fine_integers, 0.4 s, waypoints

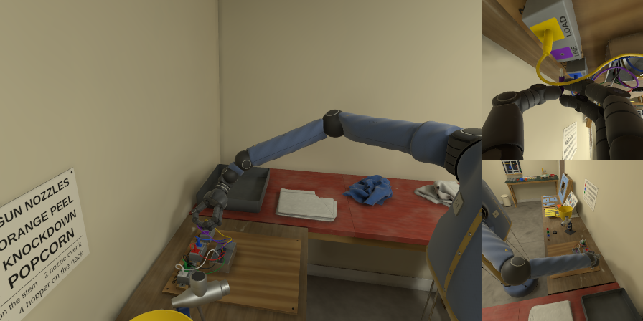R 963 -312 91, 28 73 -62, -93 36 0, 0, tips 0 -14 159, 15 10 160, -15 7 160. Base. Camera 512 789 842, 23 -91 -36, -97 -25 1
96316,-31239,9145,-13083,19146,6371,0,0,-1374,15863,1517,1005,16029,-1517,659,16006,0,0,0

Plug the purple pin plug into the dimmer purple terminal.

96212,-31435,7898,-13078,19154,6368,0,0,-1108,15741,1517,705,15875,-1517,458,15900,-1,1,2
